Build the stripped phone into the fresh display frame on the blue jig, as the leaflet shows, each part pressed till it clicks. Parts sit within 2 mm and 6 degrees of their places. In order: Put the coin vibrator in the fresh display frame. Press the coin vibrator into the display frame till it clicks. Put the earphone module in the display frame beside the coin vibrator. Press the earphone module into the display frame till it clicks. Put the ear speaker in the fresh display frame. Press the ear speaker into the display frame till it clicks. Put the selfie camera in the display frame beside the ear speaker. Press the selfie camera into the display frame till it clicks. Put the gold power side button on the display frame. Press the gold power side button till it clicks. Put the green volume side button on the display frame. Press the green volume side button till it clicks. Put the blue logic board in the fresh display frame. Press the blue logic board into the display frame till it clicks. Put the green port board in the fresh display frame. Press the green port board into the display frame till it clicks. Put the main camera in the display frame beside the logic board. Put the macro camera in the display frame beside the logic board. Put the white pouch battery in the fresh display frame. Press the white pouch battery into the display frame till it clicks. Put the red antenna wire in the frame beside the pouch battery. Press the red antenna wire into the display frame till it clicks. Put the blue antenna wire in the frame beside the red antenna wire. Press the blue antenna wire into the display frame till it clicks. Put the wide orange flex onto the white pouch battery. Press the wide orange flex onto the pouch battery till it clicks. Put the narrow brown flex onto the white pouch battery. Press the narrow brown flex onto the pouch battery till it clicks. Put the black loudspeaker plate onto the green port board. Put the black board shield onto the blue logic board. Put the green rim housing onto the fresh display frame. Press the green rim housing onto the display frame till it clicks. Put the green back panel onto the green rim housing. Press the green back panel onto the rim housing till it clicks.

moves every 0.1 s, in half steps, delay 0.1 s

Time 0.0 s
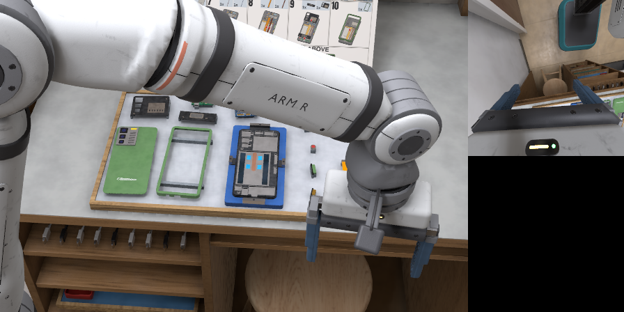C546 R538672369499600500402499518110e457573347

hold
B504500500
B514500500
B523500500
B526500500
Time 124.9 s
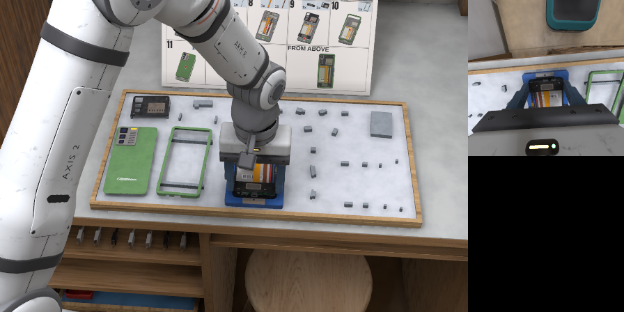C546 R508723443499600499400499507070e472590398

R500510500
R500512500
R500518500
R500520500
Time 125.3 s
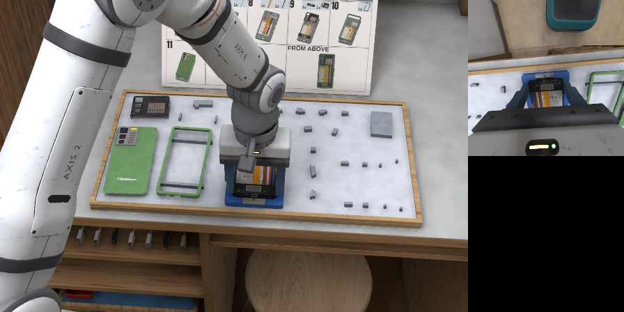C546 R508724443500600500400500507070e473591399

hold
hold
R500510500
R500502500500500500510
R500500500500500500505
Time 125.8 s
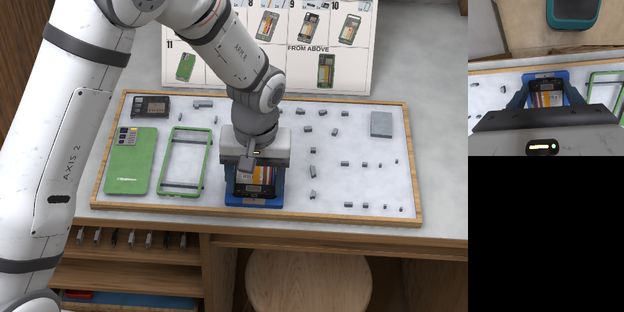C546 R508724443500600500400500507070e473591399

hold
hold
hold
hold
R500488500
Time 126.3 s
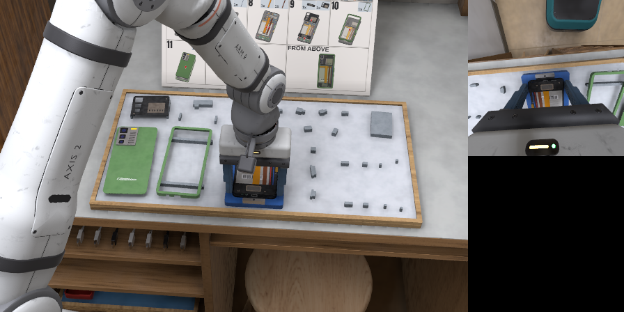C546 R508725443500600500400500507075e473591399

R498478501500500500506
R487472515
R472474530
R453476552500498500500
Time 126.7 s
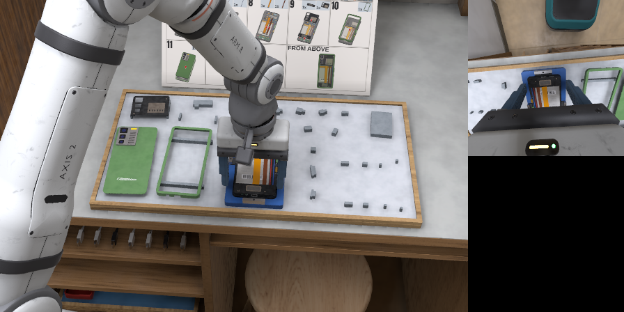C546 R506720444500600500400500507081e471589398

R440480566
R431486577500498500500
R429492580500496500500
R429496580
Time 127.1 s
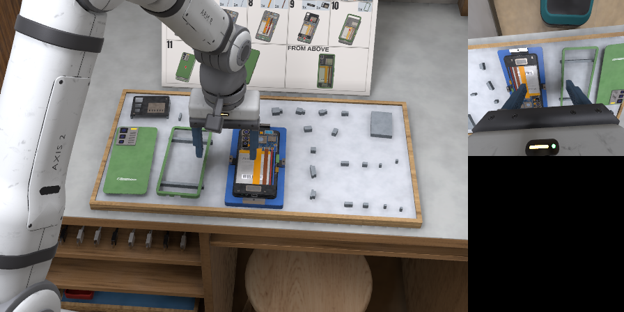C546 R494717458500600500400500506081e464589402

R428498578500496500500
R428502578
R429502580501496502500
R430506579
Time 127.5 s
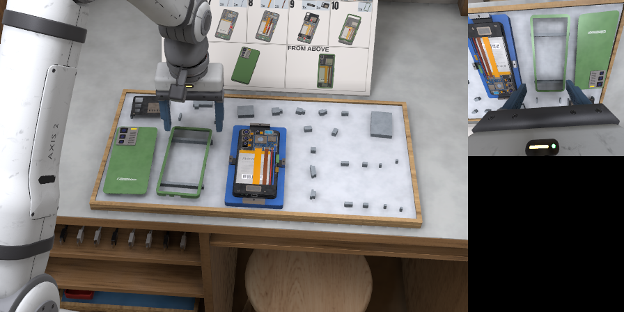C546 R479717474501600499400501504081e457592410

R430508579501498502500
R432512574500498500500
R438516567500496500500
R450518555
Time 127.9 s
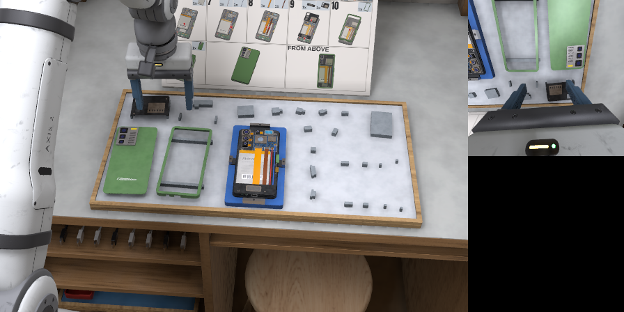C546 R465719490500600499400500501081e450598420

R463520541
R478518525
R490514511
R497508503
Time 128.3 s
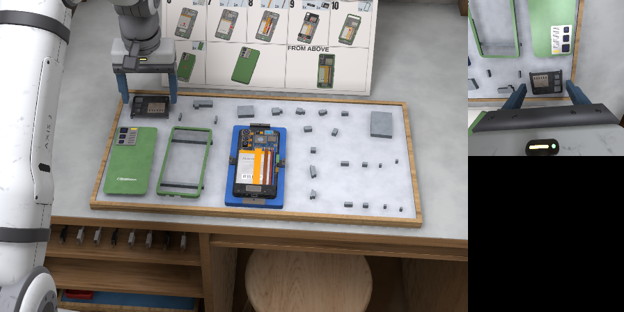C546 R458722498500600499400500501081e446604426

hold
hold
hold
R500508500
R500516500
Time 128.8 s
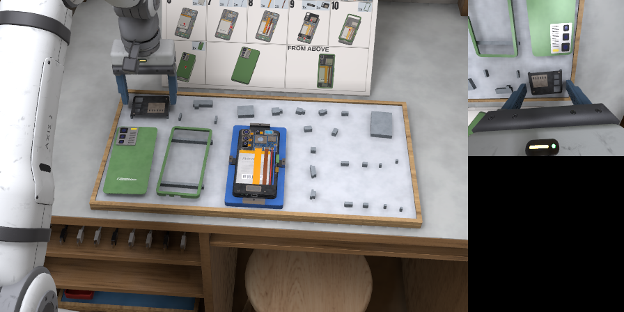C546 R458723498500600499400500501081e446605427

R499516498
R499508498
R499504498
R500502500
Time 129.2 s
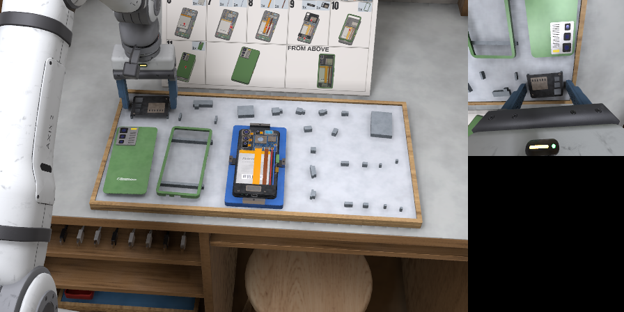C546 R458726498500600499400500501081e446606428

R500500500500498500460
R502498499500498500460
R502498499500500500460
R500500500500502500460
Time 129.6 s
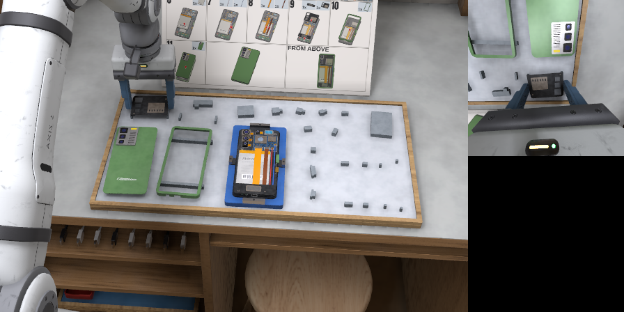C546 R458726498500600499400500500071e446606428

R500500500500500500490
R500500500500500500490
R500496500500500500490
R500488500
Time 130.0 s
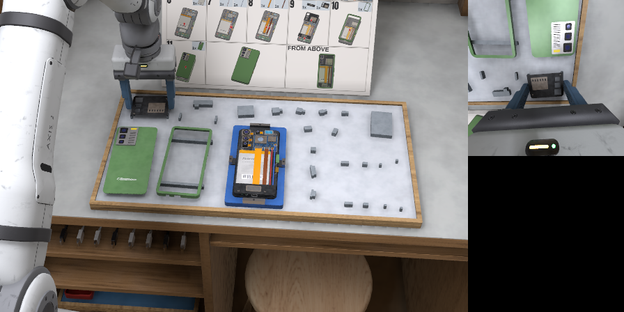C546 R458726498500600499400500500070e447606428

R506478495
R519470489
R541470479500502500500
R565474469
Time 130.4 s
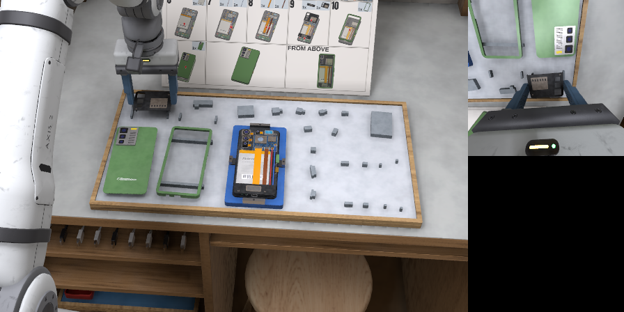C546 R460722497500600499400500500070e447604426

R581480461500502500500
R589486458500504500500
R589490458
R588494456500504500500
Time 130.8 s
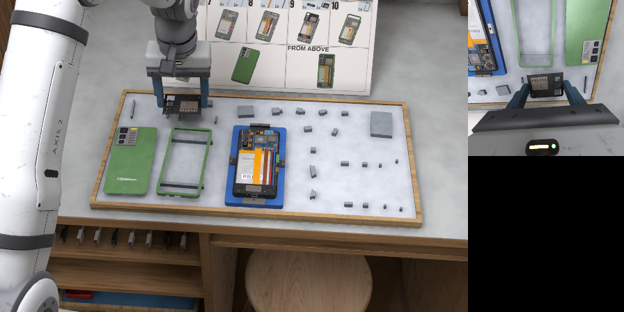C546 R477718489500600500400500503070e454600420

R588500456
R589502458499504498500
R587506459499504498500
R580510460
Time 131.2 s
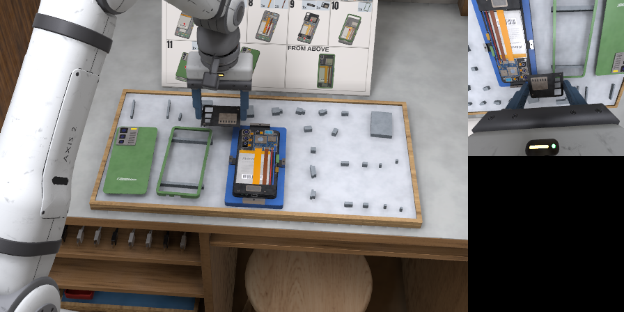C546 R495718480500600500400500505070e463599416

R568512465500502500500
R554516474500502500500
R536516484
R520514491499502498500
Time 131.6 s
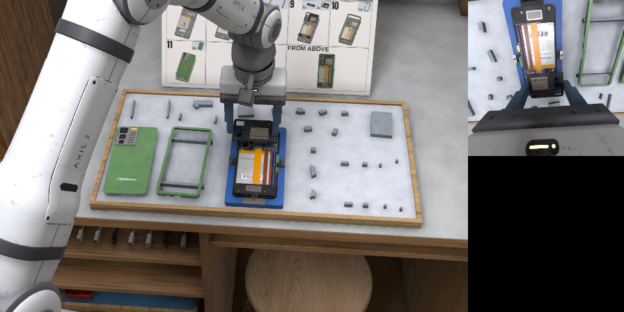C546 R508721474499600500400499506070e471600413

R507508497
R502504499
hold
hold
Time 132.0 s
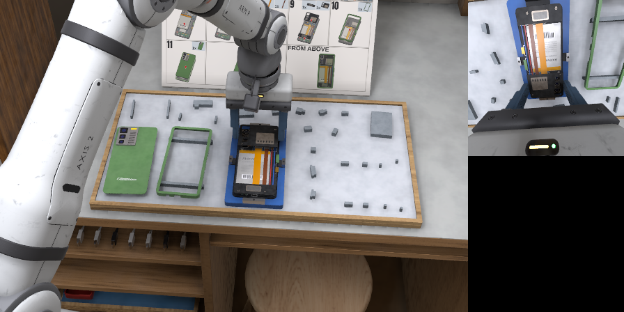C546 R510722473500600499400500507070e473602414

hold
R500504500
R500508500
R500510500
R500510500
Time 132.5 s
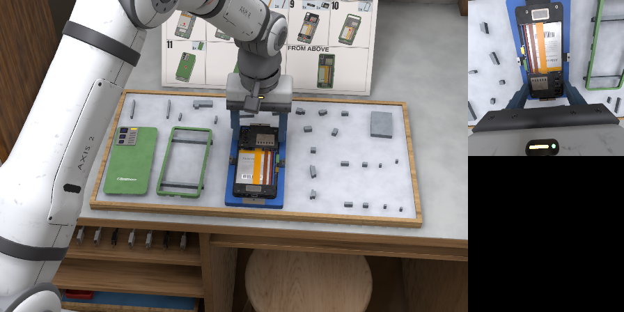C546 R510724473500600499400500507070e473602414

R500512500
R500514500
R500516500
R500514500
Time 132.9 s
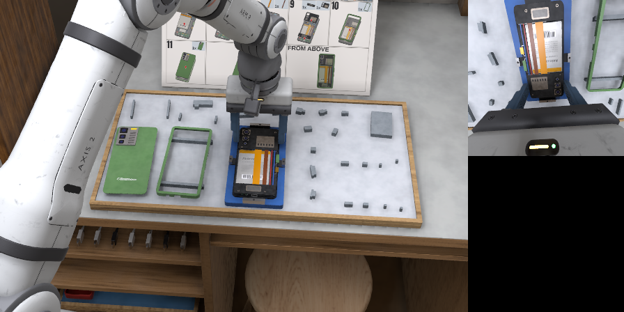C546 R510724473500600499400500507070e473603415

R500508500
R500502500500500500510
R500500500500500500504
hold
hold
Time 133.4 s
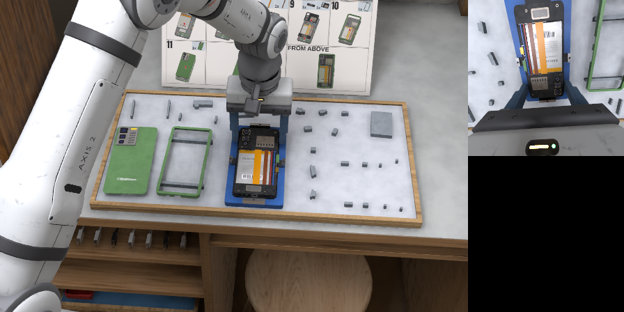C546 R510725473500600499400500507078e473603414

hold
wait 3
R500490500
R497480499500500500511
R484474494
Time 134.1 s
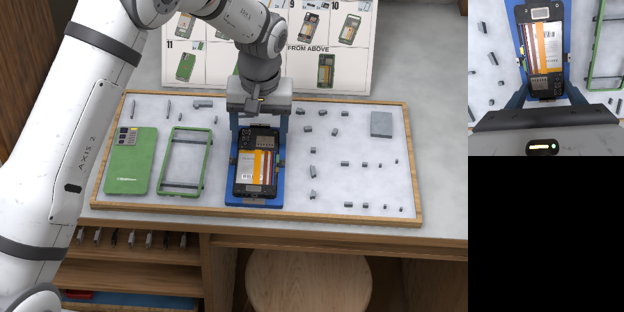C546 R510724473500600499400500507074e473602414

R467478486
R444484479500502500500
R427488474
R417494471500502500500
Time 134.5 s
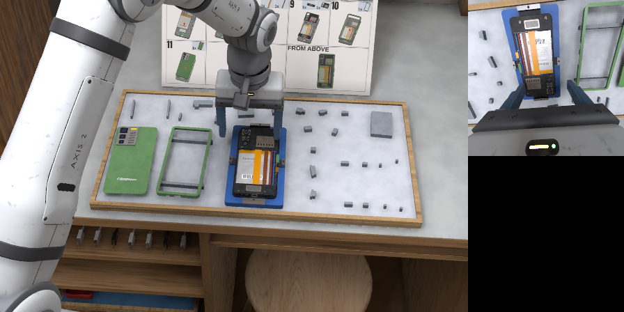C546 R504720471500600499400500508085e469597411

R416498470500502500500
R422504472501502502500
R429508473501502502500
R442512478
